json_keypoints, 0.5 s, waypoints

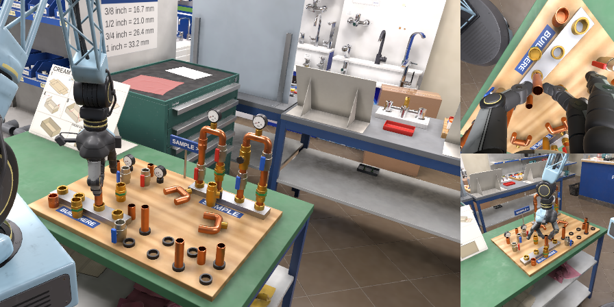R 454 382 119, 0 2 -100, 59 81 2, 15, tips 0 -19 175, 30 100 175, 0 18 177, -30 100 175. Base. Camera -1 -558 718, 65 63 -42, 72 -69 9
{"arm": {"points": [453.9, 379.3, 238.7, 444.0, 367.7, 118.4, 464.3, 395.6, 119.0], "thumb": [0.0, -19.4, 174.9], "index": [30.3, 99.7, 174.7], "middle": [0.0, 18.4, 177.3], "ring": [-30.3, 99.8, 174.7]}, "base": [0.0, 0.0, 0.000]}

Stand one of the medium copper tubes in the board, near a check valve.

{"arm": {"points": [453.9, 379.8, 226.3, 448.2, 374.0, 106.2, 460.1, 390.4, 106.5], "thumb": [0.0, 6.7, 162.1], "index": [30.3, 99.3, 174.9], "middle": [0.0, -22.3, 154.2], "ring": [-30.3, 99.6, 174.8]}, "base": [0.2, 0.0, 0.000]}
